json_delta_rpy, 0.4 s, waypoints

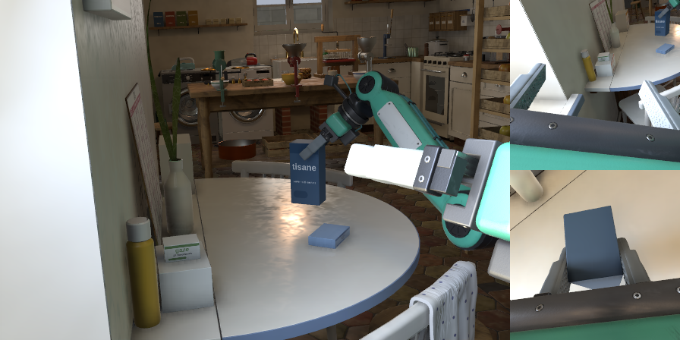R 375 -860 952, 63 -41 -67, -55 -84 -1, 49. L 505 29 1113, 31 -95 -7, -88 -25 -41, 110. Camera 676 389 1222, -13 -96 -23, -99 15 -5

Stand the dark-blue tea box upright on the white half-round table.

{"right": {"position": {"x": -9.1, "y": -7.3, "z": -30.4}, "rotation": {"roll": -0.1, "pitch": 0.1, "yaw": -0.1}, "grip": 0.43}, "left": {"position": {"x": 0.4, "y": 0.3, "z": -0.3}, "rotation": {"roll": -0.1, "pitch": 0.0, "yaw": 0.0}}}
